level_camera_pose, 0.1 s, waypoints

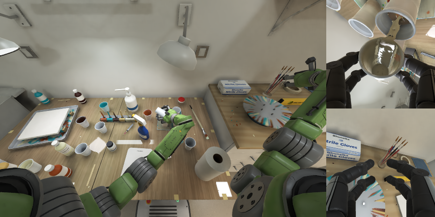R 699 330 514, 36 50 79, 88 -47 -10, 22, tips 18 -19 146, 18 19 146, -18 19 146, -18 -19 146. L -10 605 499, -50 51 69, -57 40 -71, 49, tips 18 33 146, 18 -32 146, -18 -30 146, -18 30 146. Base. Head 0 48. Camera 752, 0 74 67, 100 0 0
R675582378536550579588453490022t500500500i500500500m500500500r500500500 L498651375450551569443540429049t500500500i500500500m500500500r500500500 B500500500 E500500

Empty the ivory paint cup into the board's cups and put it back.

R675582378536550579588453489021 L500651373441531574435535433034t500496499i500506498m500504499r500496499 B499500500 E501499
